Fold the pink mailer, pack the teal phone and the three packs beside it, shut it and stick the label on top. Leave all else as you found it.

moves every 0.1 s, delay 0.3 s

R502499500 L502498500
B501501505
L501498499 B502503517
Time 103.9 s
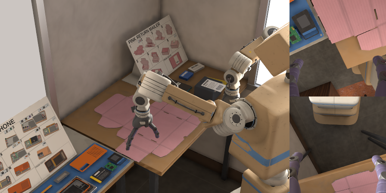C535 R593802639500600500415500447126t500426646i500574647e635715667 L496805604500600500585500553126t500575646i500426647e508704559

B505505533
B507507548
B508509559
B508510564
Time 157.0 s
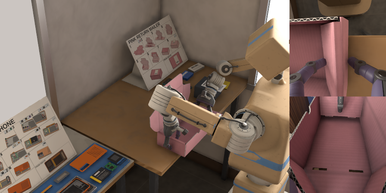C535 R560825666454558433418500557126t500414639i500587638e646765709 L530825625511598516443520420037t500526645i500473645e517724568

Rt500501501i500498501 L498498495503500498500t500493499i500510498e491506489
L498498496504500497500t500492498i500510497e490506488
L499498498504500497500t500491498i500512497
Rt500501501i500499501 L500498498503500498500t500491497i500512496
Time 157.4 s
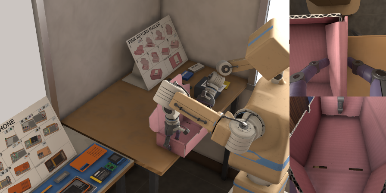C535 R560825666454558433418500557126t500414638i500587638e646765709 L530827624505600508442509419026t500521645i500478645e520724573

L501498498502500498500t500491497i500512496
Lt500490497i500512496
Rt500500499i500499500 Lt500489497i500511496
L501498500501500500500t500489496i500510496
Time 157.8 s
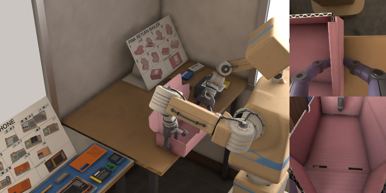C535 R560825666454558433418500557126t500415640i500586639e646764709 L529827623509599513443516419014t500516644i500485644e517726568

Lt500488496i500511496
Rt500501501i500499501 Lt500487495i500513494
Ri500498502 Lt500487495i500515494
L501499499t500486494i500517492
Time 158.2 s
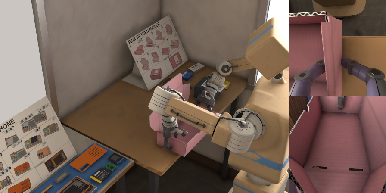C535 R560825666454558433418500557126t500414639i500586638e646764709 L529827623510599514443517420005t500512644i500490643e516726567

Ri500497502 L501500500497500502500t500485493i500519491
L501501500494500504500t500484492i500520490
Ri500498501 L502502501493500505500t500483492i500521489
L502502501493500506500t500482491i500522489
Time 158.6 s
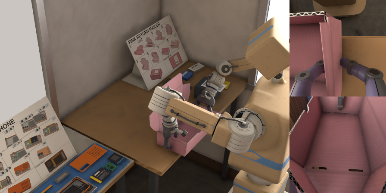C535 R560825666454558433418500557126t500414639i500587639e646764709 L529827623510599514443517420004t500511644i500490644e516726567

Rt500501500i500499500 L501502500495500505500
Rt500500499 L501502500496500503500t500480490i500523488
Rt500499500 L501502499
Rt500500501i500498502 Lt500479489i500524487
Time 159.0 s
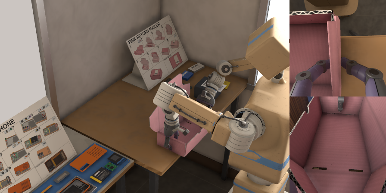C535 R560825666454558433418500557126t500414639i500587639e646764709 L529828623503600504442505419003t500511644i500491643e521726575

Rt500501501i500497502 Lt500478488i500525486
Rt500502501 Lt500477488i500526486
Ri500498501 Lt500479489i500525487
Rt500501500 Lt500490496i500512495
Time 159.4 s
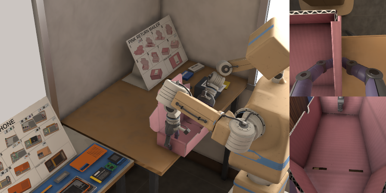C535 R560825666454558433418500557126t500413639i500587638e646764709 L529828623500600500442500419003t500511644i500491643e524726578

Lt500501500i500500501
Lt500503500i500498500
Ri500498501 Lt500504500i500496500
Rt500501501i500497502 Lt500514500i500485501
Lt500530501i500468502
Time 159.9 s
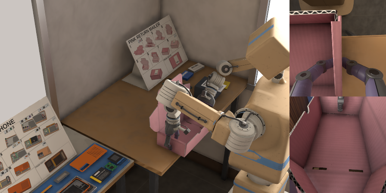C535 R560825666454558433418500557126t500414639i500587639e646764709 L529828623500600500442500419004t500512645i500491643e524726578

Li500463501
Ri500498501 Lt500516501i500467499
Ri500499500 Li500477498
Lt500499500i500488498
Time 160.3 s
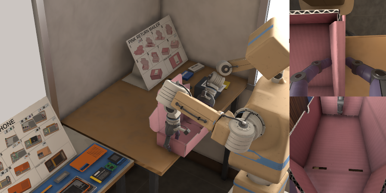C535 R560825666454558433418500557126t500414639i500586639e646764709 L529828623500600500442500419032t500526645i500477645e524726578

Rt500500499 Li500506501
Rt500500499 Li500514502
Rt500501500 Li500515502
Rt500501501i500498501
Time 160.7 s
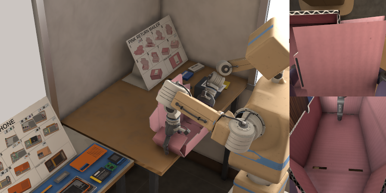C535 R560825666454558433418500557126t500414639i500586639e646764709 L529829623500600500442500419082t500542646i500444644e524726578

L500487499
L500471499
L501458498500502500500
L501450498500505500500e505466492
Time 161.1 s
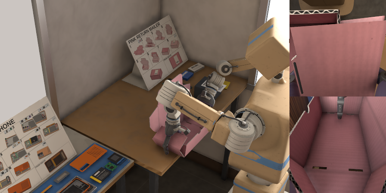C535 R560825666454558433418500557126t500414638i500586639e646764709 L529829623500600500442500419068t500541646i500457646e524726578

L501461498501515500500e506471493
Rt500501501 L501483499502527501500
L500495499503534501500
L500499499503536500500
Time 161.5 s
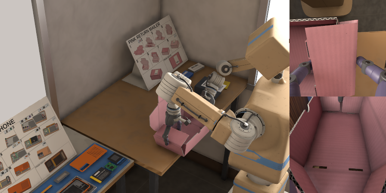C535 R560825666454558433418500557126t500414639i500586639e646764709 L529812623500600501439501421067t500542646i500458646e524715574

L501499499503536500500
Ri500499501 L501499499504536500500
Rt500500499i500500501 L501498499504536500500
L501498499504536501500
